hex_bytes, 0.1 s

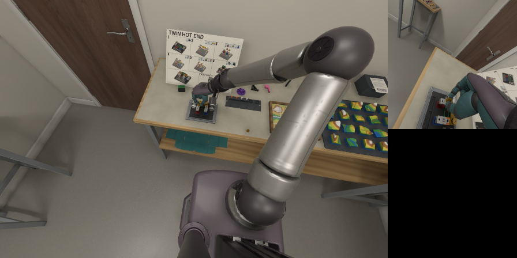R 27 665 501, -2 100 1, -91 -2 42, 3, tips 15 34 124, 16 58 126, 7 45 63, -10 43 56, -22 42 51. Base. Camera 791, 0 88 47, 100 0 0

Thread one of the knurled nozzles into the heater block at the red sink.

7EC809814802806714FFF800800800800800800800800800800800800800800800800800800
